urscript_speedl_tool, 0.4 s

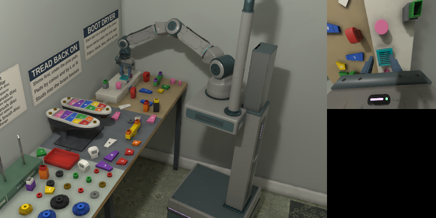R -218 1058 2151, 0 100 0, -92 0 40, 46. Base. Camera 1174, 2 52 85, 100 -3 0

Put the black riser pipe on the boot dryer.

speedl(in_tool([0.095, -0.187, -0.014, 0.01, 0.01, 0.67]), a=5)
rq_move(149)
set_base([0.000, 0.000, 0.000])
